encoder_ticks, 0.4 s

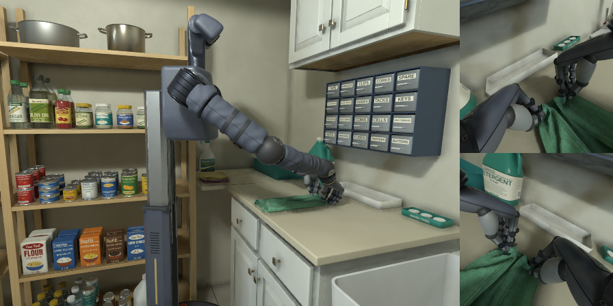R joints 53 5 -73 49 75 -32 -2, 611 97 925, -13 32 -94, 79 61 10, 0, tips 15 37 126, 22 49 125, 4 49 127, -12 47 122, -28 49 109. L joints 30 40 -56 93 16 -44 72, 577 176 925, 14 -31 -94, -98 -16 -9, 0, tips 14 -40 124, 22 -45 124, 4 -51 126, -12 -47 122, -28 -49 110. Torso joints 876. Base. Camera 288 -1078 1286, -9 99 -13, 100 10 1
2650,2100,1219,2606,2897,1682,2025,0,15,37,126,22,49,125,4,49,127,-12,47,122,-28,49,109,2386,2505,1415,3101,2232,1550,2871,0,14,-40,124,22,-45,124,4,-51,126,-12,-47,122,-28,-49,110,876,0,0,2048

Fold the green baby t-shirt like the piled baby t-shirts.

2652,2125,1213,2656,2870,1674,2071,0,17,57,119,20,40,122,5,43,124,-12,47,122,-28,49,109,2379,2516,1421,3133,2228,1532,2878,0,17,-56,119,20,-38,122,4,-45,124,-12,-47,122,-28,-49,110,876,0,0,2048
